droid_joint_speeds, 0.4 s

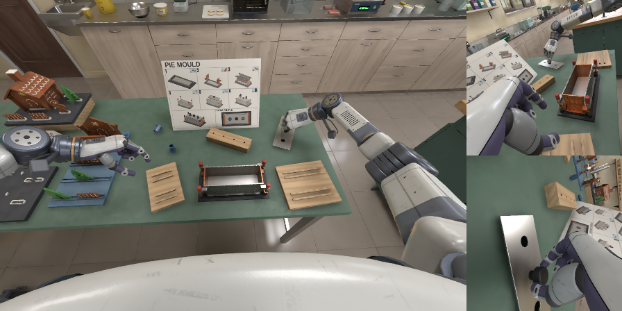R joints 55 34 -54 43 106 -64 -123, 689 -287 36, 47 8 -88, -17 98 0, 14, tips 15 27 125, 15 67 126, 7 43 74, -10 40 66, -21 39 59. L joints 83 86 -104 113 143 -42 -55, 412 262 198, -13 -45 -88, -60 74 -29, 26, tips 15 -18 124, 15 -75 126, 7 -44 74, -10 -40 66, -22 -39 59. Torso joints 805. Base. Head -3 55. Camera 122 -4 646, 57 -3 -82, -5 -100 0

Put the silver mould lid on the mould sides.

[0.01, 0.07, 0.00, 0.14, -0.02, -0.01, 0.11, 1.00, 0.004, 0.045, -0.016, 0.008, -0.045, -0.018, 0.000, 0.000, -0.011, 0.000, 0.000, -0.011, 0.002, 0.002, -0.008, 0.00, 0.01, 0.00, 0.01, 0.00, 0.00, 0.00, 0.72, 0.000, 0.000, 0.000, 0.000, 0.000, 0.000, 0.000, 0.000, 0.000, 0.000, 0.000, 0.000, 0.000, 0.000, 0.000, 0.000, 0.000, 0.000, 0.000, 0.00, 0.00]
